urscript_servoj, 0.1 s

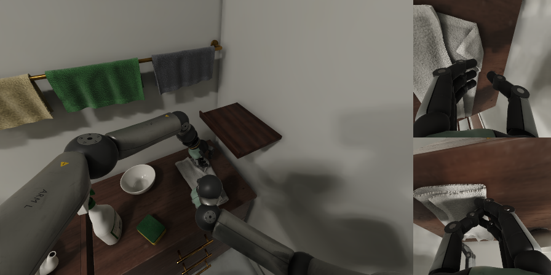R joints 16 10 -53 108 64 -96 -117, 493 -39 35, 35 9 -93, -30 95 -2, 0, tips 0 -5 144, 23 -5 144, 0 8 149, -23 -3 144. L joints 82 -1 -104 47 -51 10 -107, 679 -89 68, 16 -38 -91, 32 -86 41, 19, tips 0 18 144, 23 -18 146, 0 -18 146, -23 -18 146. Torso joints 773. Base. Head -8 42. Camera 138 -12 706, 73 -10 -67, -14 -99 0
servoj([0.2741, 0.1793, -0.9273, 1.8843, 1.1241, -1.6668, -2.0430]) # right
rq_move(255) # right
set_thumb([0.000, -0.005, 0.144]) # right
set_index([0.023, -0.005, 0.144]) # right
set_middle([0.000, 0.008, 0.149]) # right
set_ring([-0.023, -0.003, 0.144]) # right
servoj([1.4251, -0.0143, -1.8195, 0.8180, -0.8834, 0.1800, -1.8732]) # left
rq_move(217) # left
set_thumb([0.000, 0.018, 0.144]) # left
set_index([0.023, -0.018, 0.146]) # left
set_middle([0.000, -0.018, 0.146]) # left
set_ring([-0.023, -0.018, 0.146]) # left
set_torso([0.773])
set_base([0.000, 0.000, 0.0000])
set_head([-0.1395, 0.7319])

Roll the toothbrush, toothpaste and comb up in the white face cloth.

rq_move(254) # right
set_thumb([0.000, 0.005, 0.140]) # right
set_middle([0.000, -0.005, 0.144]) # right
set_ring([-0.023, -0.002, 0.144]) # right
servoj([1.4086, -0.0577, -1.8403, 0.7498, -0.8791, 0.2015, -1.8848]) # left
rq_move(216) # left
set_thumb([0.000, 0.020, 0.145]) # left
set_index([0.023, -0.017, 0.146]) # left
set_middle([0.000, -0.017, 0.146]) # left
set_ring([-0.023, -0.019, 0.146]) # left
